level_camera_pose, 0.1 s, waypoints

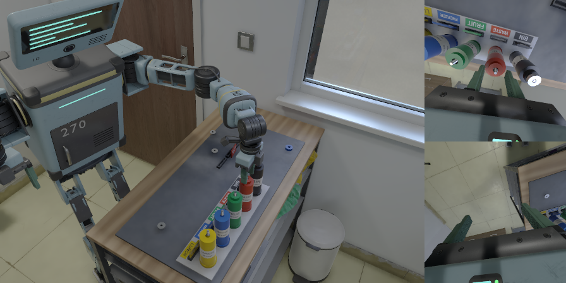R -505 667 577, 7 100 -6, 59 0 81, 110. L 122 842 831, 0 100 0, 51 0 86, 44. Base. Camera 1025, 0 64 77, 100 0 0
R374667394507600494559500581110 L531711458500600500551500586044 B500500500

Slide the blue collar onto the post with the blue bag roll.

R374667394507600494560501580110 L538701469512599499539496592047 B500499500
